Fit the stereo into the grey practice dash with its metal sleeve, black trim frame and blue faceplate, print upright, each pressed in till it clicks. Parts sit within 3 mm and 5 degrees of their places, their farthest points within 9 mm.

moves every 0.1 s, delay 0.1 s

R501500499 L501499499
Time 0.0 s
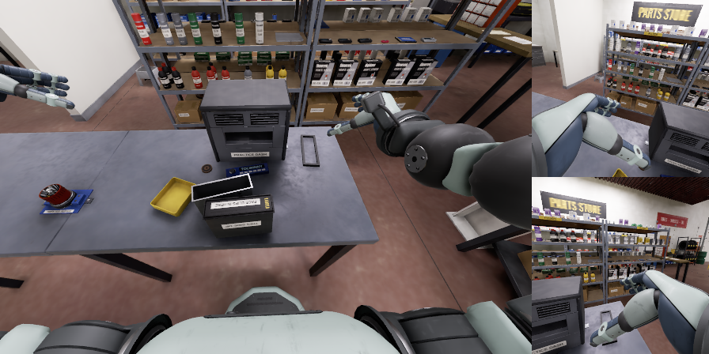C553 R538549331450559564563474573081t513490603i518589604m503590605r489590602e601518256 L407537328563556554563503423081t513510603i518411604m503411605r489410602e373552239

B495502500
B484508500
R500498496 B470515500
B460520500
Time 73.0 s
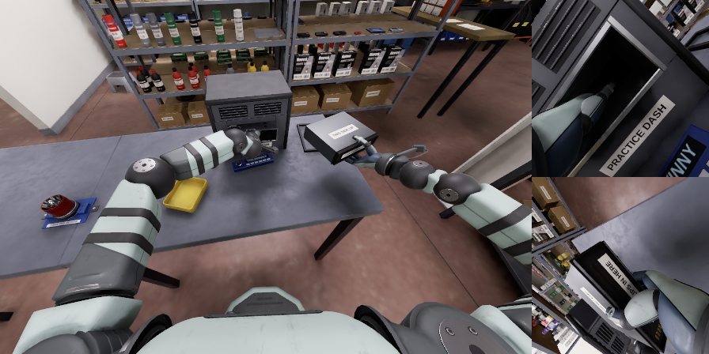C553 R568593362453472583484596523047t513525603i525585605m504585605r489585603e623573253 L483622395495590544508544411026t547413562i523380581m504370584r485378582e435572306

L499498498
Lt499500500
R498496498
L500499487
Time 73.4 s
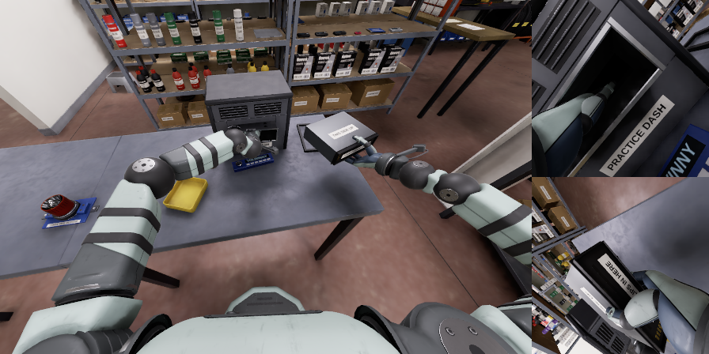C553 R568593362453472583483596523047t513525603i525585605m504585605r489585603e623573253 L483622395495590544508544411026t548413562i523380581m504370584r485378582e435572306

L503499472500501500500
L504500460t498499500
L505500452
L505500448t501500500e491518497
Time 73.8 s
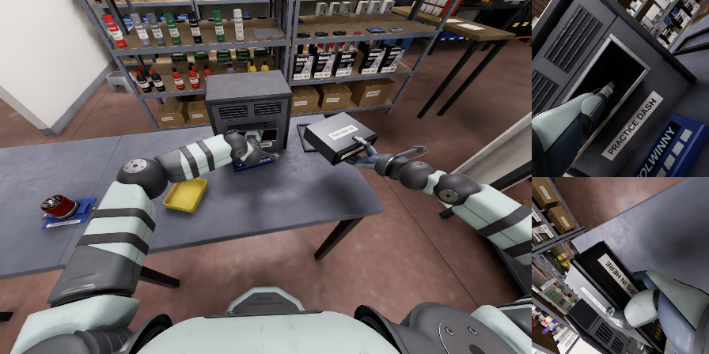C553 R568594362453472583484596523047t513525603i525585605m504585605r489585603e623573253 L485622385496590544507544411026t547413562i523380581m504370584r485378582e430573305

L505500447t501500500
L503500458
L506499471499501500500e510530497
L505499478t501501500e511550490
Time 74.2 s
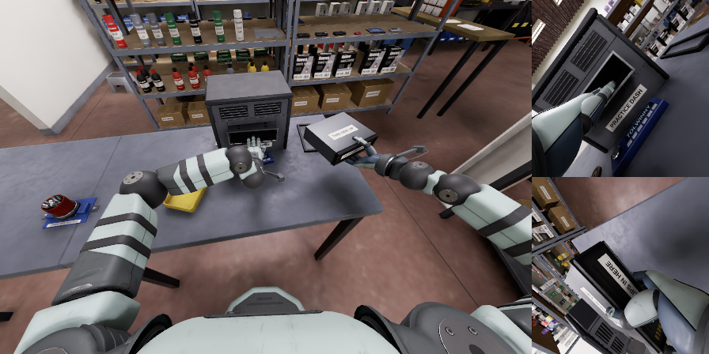C553 R568594362453472583484596523047t513525603i525585605m504585605r489585603e623573253 L488623366496589545507545411026t547413562i523380581m504370584r485378582e428582304

L499500486e506545487
L495500493500499500500t499500500e502520493
Lt499500500
hold
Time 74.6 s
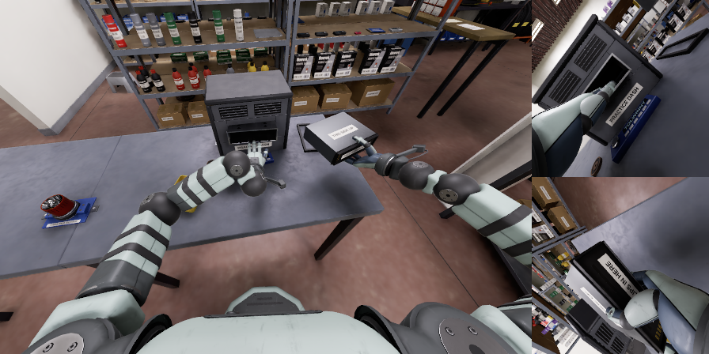C553 R568594362453472583484596523047t513525603i525585605m504585605r489585603e623573253 L488623360496590544507544410026t547413562i523380581m504369584r485378582e431598300

hold
hold
hold
L499497497
hold
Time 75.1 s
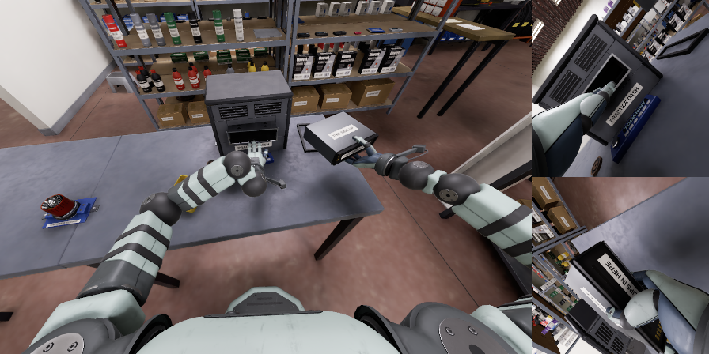C553 R568594362453472583484596523047t513525603i525585605m504585605r489585603e623573253 L488623360496590544507544410026t546413562i523380581m504369584r485378582e431598300

hold
Lr500499498
Lt506503503i499503504m500501501
L499498497t518521513i498510510m500510509r500502502
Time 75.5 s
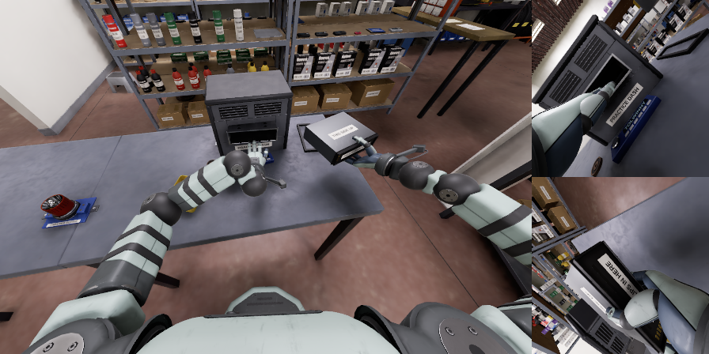C553 R568594362453472583484596523047t513525603i525585605m504585605r489585603e623573253 L488622361496590544507544410026t547413562i523380581m504370584r485378582e431598300

Lt515546529i496522518m500524517r501508508
Lt492567537i496523517m500526515r503520515
Lt454576529i498517511m500528511r503522513
Lt452556514i499508504m500519505r502517508
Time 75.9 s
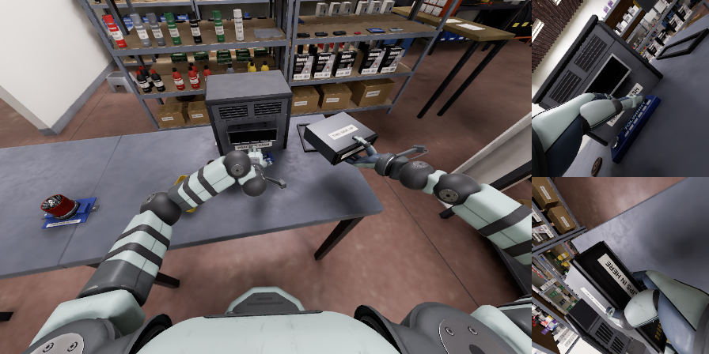C553 R568594362453472583484596523047t513525603i525585605m504585605r489585603e623573253 L488622361496590544507544410056t557467597i518401600m504395601r488395597e431598300

Lt470529501i499507503
Lt490513497r501503500
Lt494502499i500503501m500502500r501504500
L498498498500498494500t495499500r500507500e491498499
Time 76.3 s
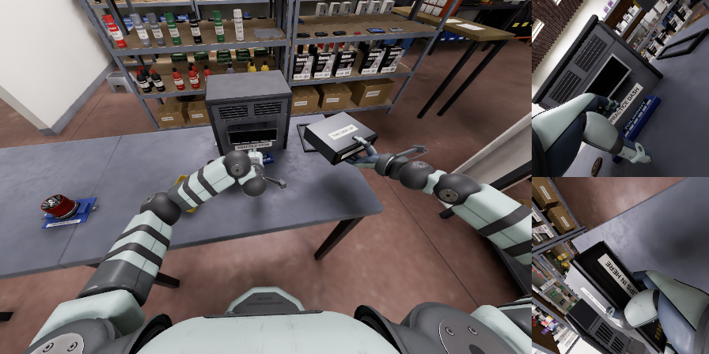C553 R568594362453472583484596523047t513525603i525585605m504585605r489585603e623573253 L488622361496590544507544410081t517509604i517411604m504410605r489408602e431598300

L496498500500496486500i500502500m500504500r500505500
L493498502500494479500i500501500
L491497503500493473500
L491496503497492470500
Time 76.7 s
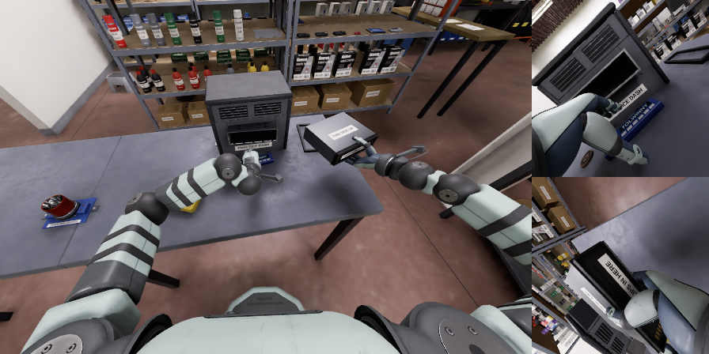C553 R568594362453472583484596523047t513525603i525585605m504585605r489585603e623573253 L487623362514589544523541411079t513507604i517417606m504414605r490414602e424596299

L491494503495491469500
L492493502494491469500
L492492501493490470500
L492490500492489470500
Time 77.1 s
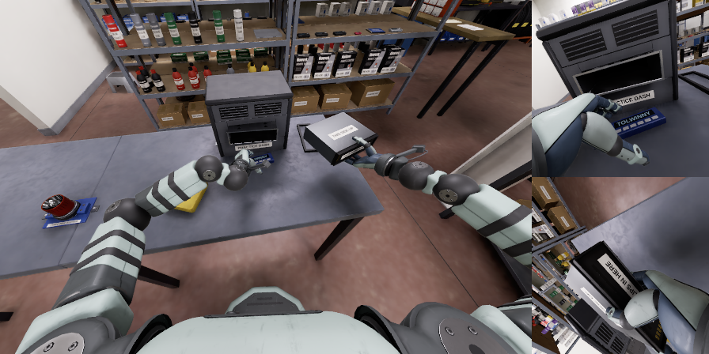C553 R568594362453472583484596523047t513525603i525585605m504585605r489585603e623573253 L485620364547578542548518414078t513507604i517418606m504414605r490414602e414596295

L493490499492488471500e497509494
L494490499492486472500e496497500
L495490499492485472500e496492502
L496491500492484473500e497492502
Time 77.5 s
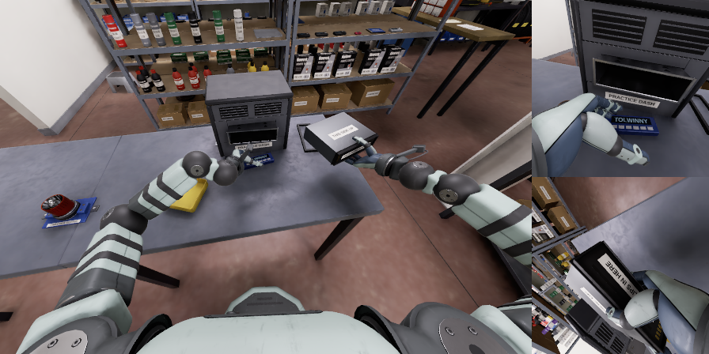C553 R568594362453472583484596523047t513525603i525585605m504585605r489585603e623573253 L484616365568557546564483425078t513507604i517418606m504414605r490414602e411599292

L497492500491484473500e500494502
L497493501492483473500e501495502
L497494502492482474500e502498503
L498495503493481474500e504498503
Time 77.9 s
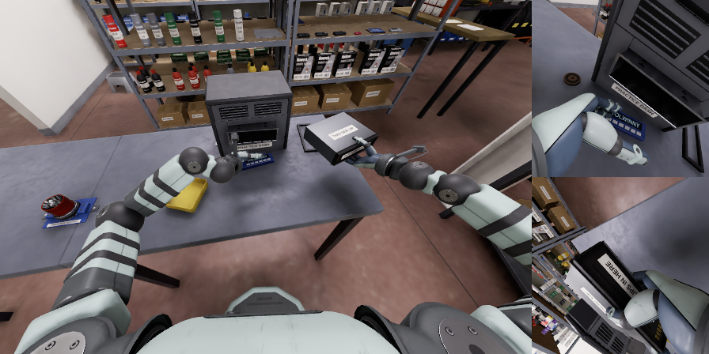C553 R568594362453472583484596523047t513525603i525585605m504585605r489585603e623573253 L483613366574534558566448446078t513507604i517418606m504414605r490414602e410597293

L499495503493481474500e505499503
L499496502494481475500e506500503
L500497503494480474500e509504503
L501497503495479475500e510502504
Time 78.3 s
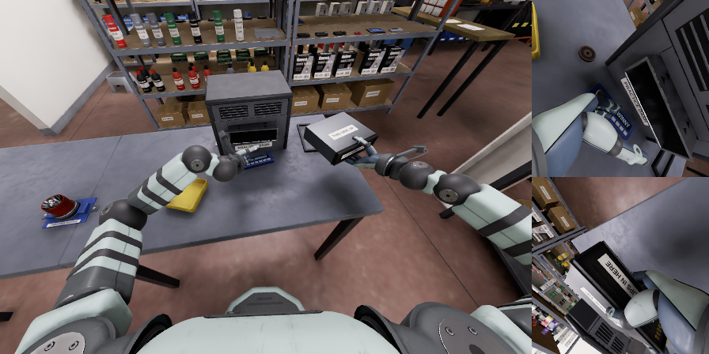C553 R568594362453472583484596523047t513525603i525585605m504585605r489585603e623573253 L483610369564514575553421469078t513507604i517418606m504414605r490414602e412596294

L502497504495479475500
L502496504496479475500
L502496505496479476500e515501506
L502494506497481479500e515496508
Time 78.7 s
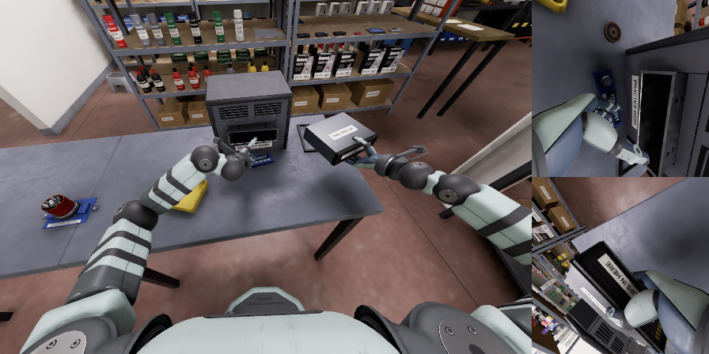C553 R568594362453472583484596523047t513525603i525585605m504585605r489585603e623573253 L483610372540500592526404488078t513507604i517418606m504414605r490414602e417599295

L501492507498483482500
L501492506499486486500
R498494499 L500492504499489489500
L499495502500494493500
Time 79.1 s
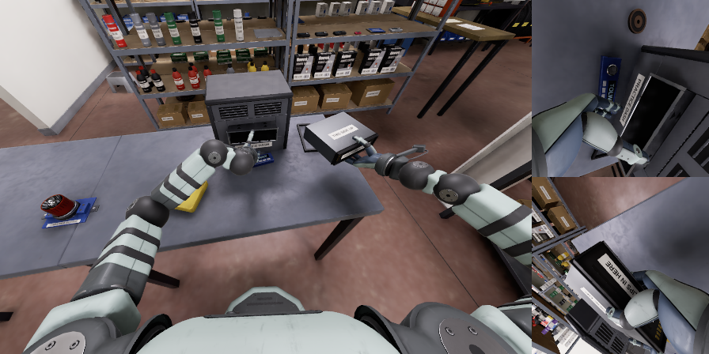C553 R568594362453472583483596523047t513525603i525585605m504585605r489585603e623573253 L483606376517495598504400494078t513507604i517418606m504414605r490414602e423598298

hold
hold
L499498497500500500500
hold
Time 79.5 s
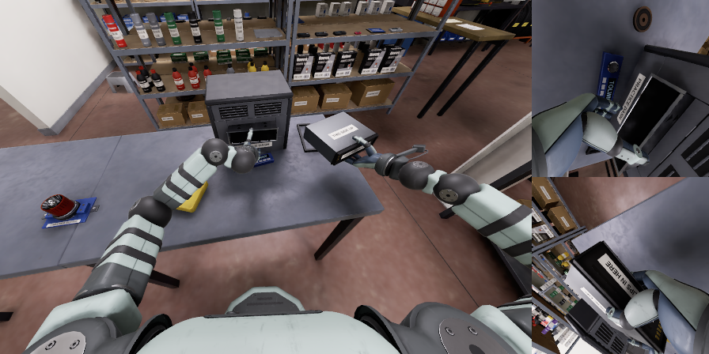C553 R568594362453472583484596523047t513525603i525585605m504585605r489585603e623573253 L483606377513494599500400494078t513507604i517418606m504414605r490414602e425599298

hold
L498499503t500498500i500495498m500502500r500502500
L497498509t500497500i500499499m500503500r500503500
L496498512t500494501i500497499
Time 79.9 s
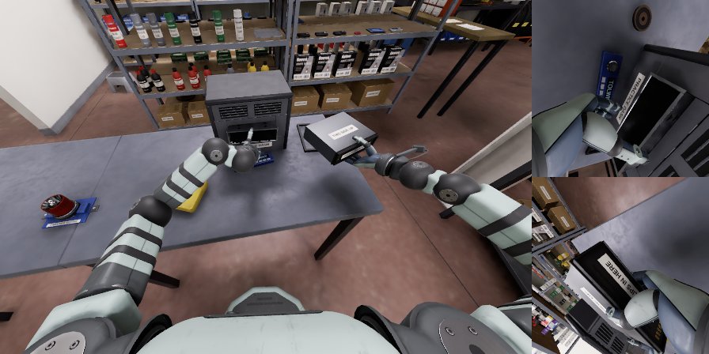C553 R568594362453472583483596523047t513525603i525585605m504585605r489585603e623573253 L483606378513495599500400495077t513505604i517418606m504415605r490415602e425598298

L496498513t500486502i500503501m500504501
L497498512t500501500i500496499m499501500
L497498510i500498498
L498498508i500498499m500499500
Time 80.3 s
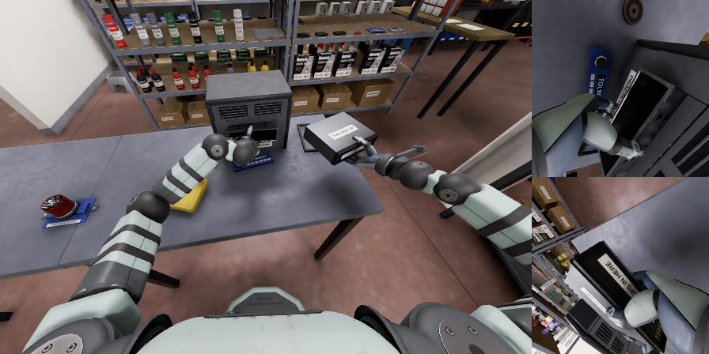C553 R568594362453472583484596523047t513525603i525585605m504585605r489585603e623573253 L482606385513495599500400495069t513499605i517418606m503418605r490416602e425595299

L498498506i500500499
L498497502t500501500i501498498
Li501496497
hold
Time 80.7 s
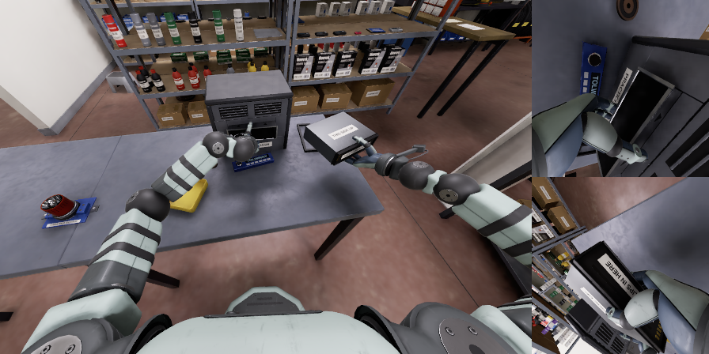C553 R568594362453472583484596523047t513525603i525585605m504585605r489585603e623573253 L482606387513495599500400495073t513504605i517419607m504417605r490416602e425594300

hold
Lt500499500i500500499m500502500r500503500
Lt500495500i500505501m500505500r500506500
Lt500492500i500508501m500508500r500509500
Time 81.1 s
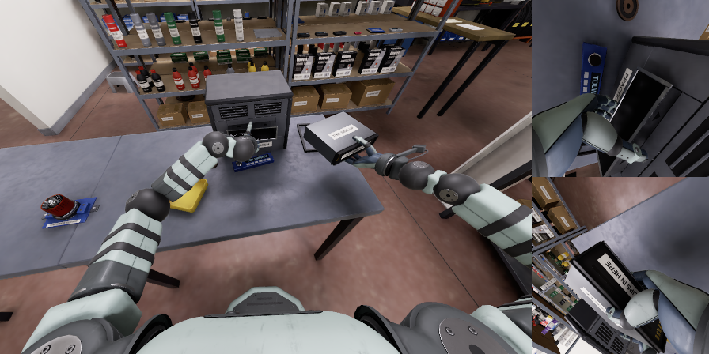C553 R568594362453472583484596523047t513525603i525585605m504585605r489585603e623573253 L482606387513494599500400494073t513503605i518417604m504418605r490418602e425594300

Lt500490500i500510501m500510500r500510500
Lt500490500i500511501m500511500
Lt500496500i500506500m500505500r500501500
Lt500501500i499500500m499500500r500501500
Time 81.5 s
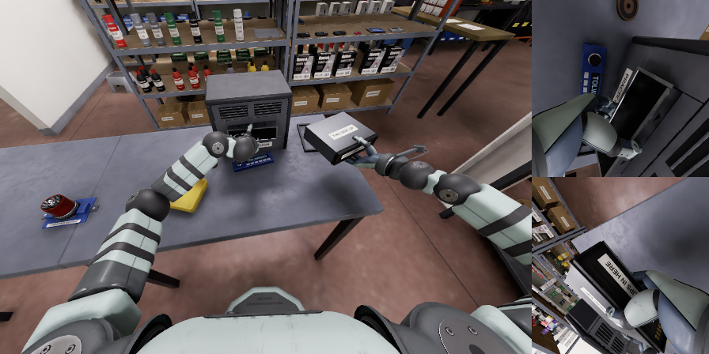C553 R568594362453472583484596523047t513525603i525585605m504585605r489585603e623573253 L482606387513495599500400495053t513494605i518428606m504428606r490427602e425594300

Lt500487499i500506500m500504499r500502500
Lt501471495i500515498m500508498r500504500
Lt503462490i500522497m500512498r500506500
Lt503465491m500513498r500507500
Lt503464489i499525495m500516497
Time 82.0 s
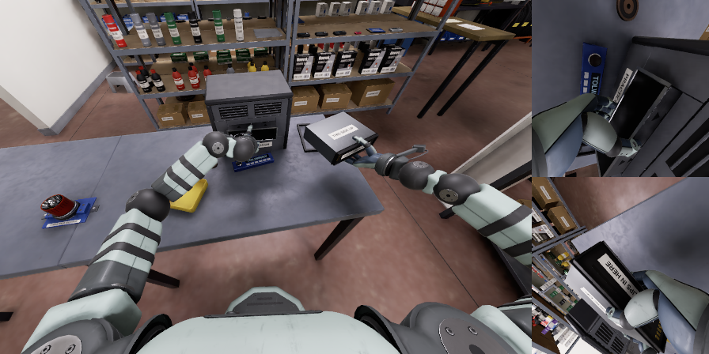C553 R568594362453472583483596523047t513525603i525585605m504585605r489585603e623573253 L482606387513495599500400495049t513490604i518429605m503428605r490428602e425594300

hold
Lt503466490i499524496m501515497
Lt502469493i500521497m501514498
Lt502468492
L500498497500497500500t503464490i499524496m500515497
L501497495498495500500
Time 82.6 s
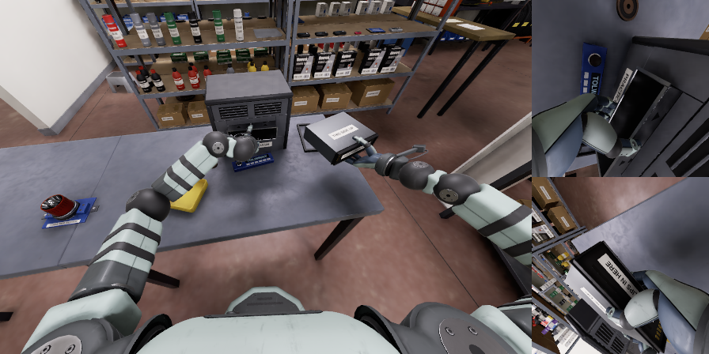C553 R568594362453472583484596523047t513525603i525585605m504585605r489585603e623573253 L482606387513495599500400495049t513490604i518429605m503429605r489428602e425594300

L502497491
L501498488
L501498484
L502499480
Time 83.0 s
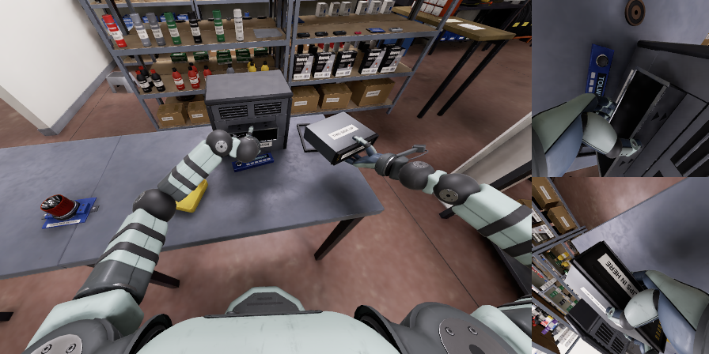C553 R568594362453472583483596523047t513525603i525585605m504585605r489585603e623573253 L483606384509497600501400497049t513490604i517429605m503429605r489428602e428595300

L503499475e504507497
L504499472e505506498
L504498472e506500501
L506497473e504485507
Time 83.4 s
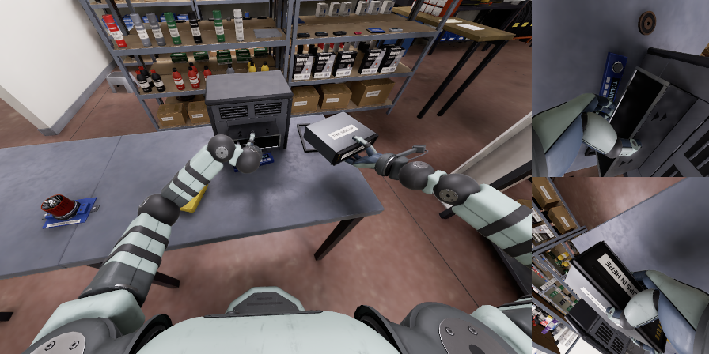C553 R568594362453472583484596523047t513525603i525585605m504585605r489585603e623573253 L485606375509497600501400497049t513490604i517429605m503429605r489428602e430598299

L508495477501501499500m501515497e495456513
L501497483501500500500t502463490e487440513
L494499486500498500500e492454507
L495500489e498478503
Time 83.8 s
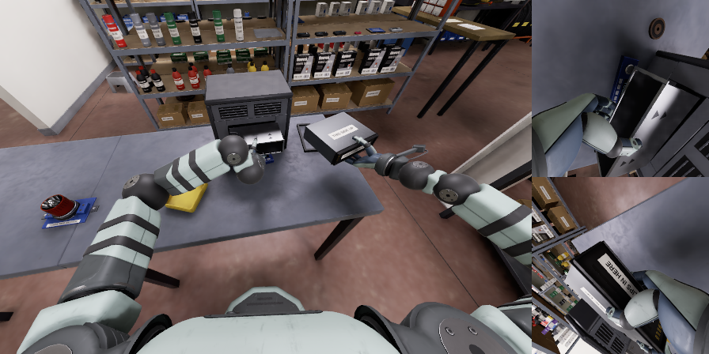C553 R568594362453472583483596523047t513525603i525585605m504585605r489585603e623573253 L487606366509496599501400496048t514490604i517429605m503429605r489429602e428583303

R498495499502500501500 L498499493
Lt500463489r501506499
L500498498500500500500
L499498498
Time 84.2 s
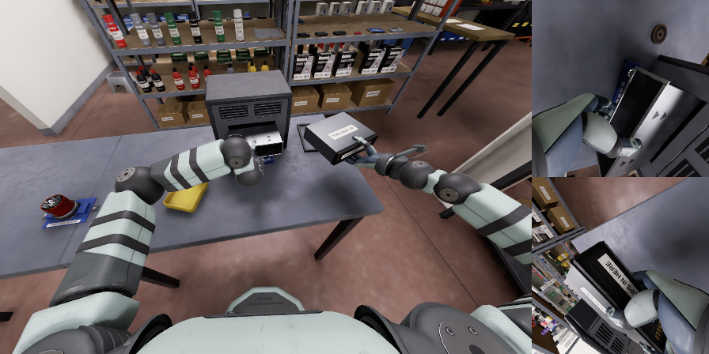C553 R568594362453472584484596523047t513525603i525585605m504585605r489585603e623573253 L487606365508497600500400497048t514490604i517429605m503429605r490429602e428578304

hold
hold
L495502489502504495500e479504495
L490506479502508489500e457506487
R497494498 L481503467497512487500e444504478
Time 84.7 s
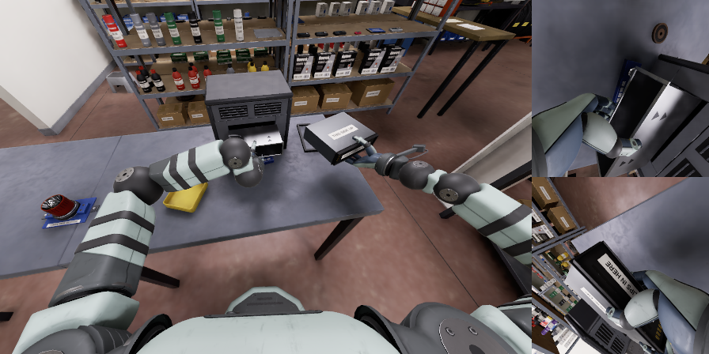C553 R568594362453472584484596523047t513525603i525585605m504585605r489585603e622573253 L486607363510496599498400496048t513490604i517429605m503429605r490429602e424578303

L476496460490516488500
L476489462483517493500
L480486469477515498500e468474480
Re499501503 L486485477474513501500e483462489
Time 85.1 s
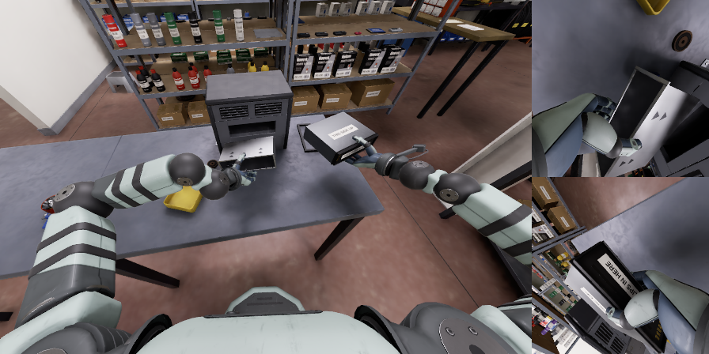C553 R568593362453472583484596523047t513525603i525585605m504585605r489585603e623573253 L479607349530506595482402512048t513490604i517429605m503429605r490429602e402577293

L492487483473511502500e495458495
L497489486472509503500e509457501
L502487489472507504500t499463490i501524496r500506500e520455506
L506490490472504506500e531457510
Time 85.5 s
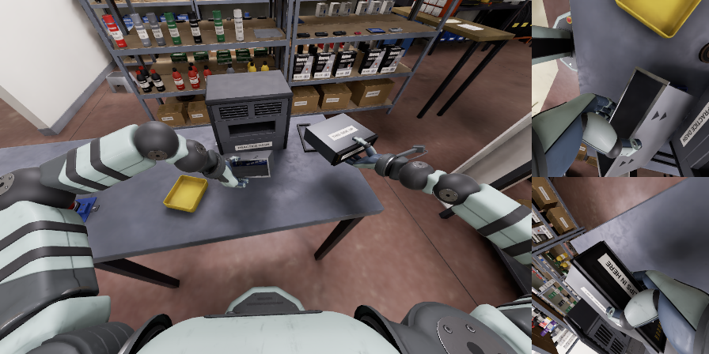C553 R568594362453472584484596523047t513525603i525585605m504585605r489585603e623573253 L476604341544543579490415552048t513490604i517429605m503429605r490429602e399560290

L509492492472502507500e542459512
L510494493472499508500e550462511
L511495493473497508500e556467509
L511497492473495508500e561474507
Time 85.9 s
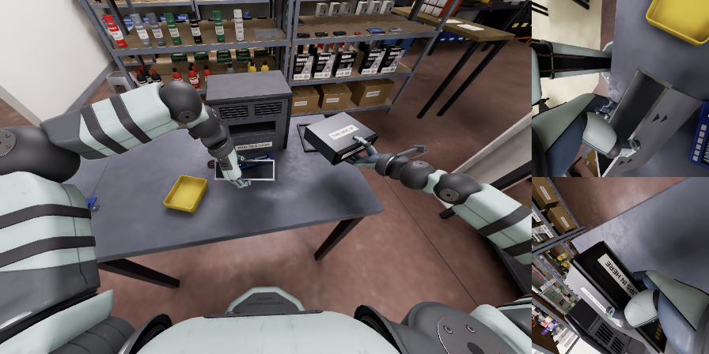C553 R568594362453472584484596523047t513525603i525585605m504585605r489585603e623573253 L479602337541575552499444583049t511490604i519430605m504429605r490428602e415542294

L509499493474495507500t502463490e565481505
L506502495477495506500e560492503
L503505497480495505500e556504504
L501506497484496503500e547512505
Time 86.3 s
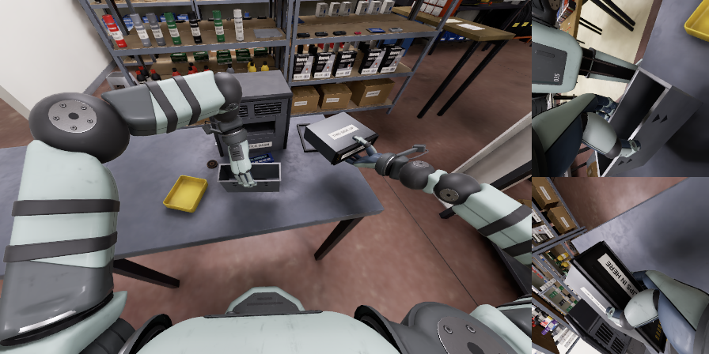C553 R568594362453472584484596523047t513525603i525585605m504585605r489585603e623573253 L483603335529593521496479598049t511491604i519430605m504429605r490428602e440533296

L500505498489497502500t503463490
L498503498494499502500
hold
L498498496
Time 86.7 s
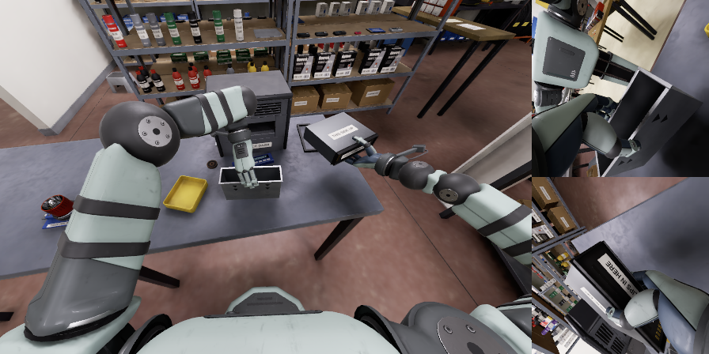C553 R568594362453472584484596523047t513525603i525585605m504585605r489585603e622573253 L483606334525597505492497600049t512491604i519430605m504429605r490428602e454537297

hold
Lt503462490i498523496
hold
L499500497
